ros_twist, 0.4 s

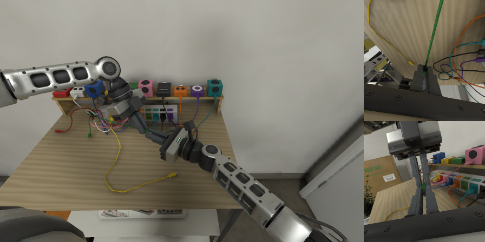R 403 284 117, 4 100 0, 100 -4 0, 8. L 404 312 128, -2 -42 -91, 100 -4 -1, 8. Base. Head 25 42. Camera 116 35 505, 67 31 -67, 42 -91 0

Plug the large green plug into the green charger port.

right_twist: {linear: {x: 0.000, y: 0.000, z: 0.000}, angular: {x: 0.00, y: 0.00, z: 0.00}}
right_gripper: {position: 0.000}
left_twist: {linear: {x: 0.000, y: 0.001, z: 0.000}, angular: {x: 0.00, y: 0.00, z: 0.00}}
left_gripper: {position: 0.029}
cmd_vel: {linear: {x: 0.000, y: 0.000}, angular: {z: 0.000}}
head: {pan: 0.00, tilt: 0.00}
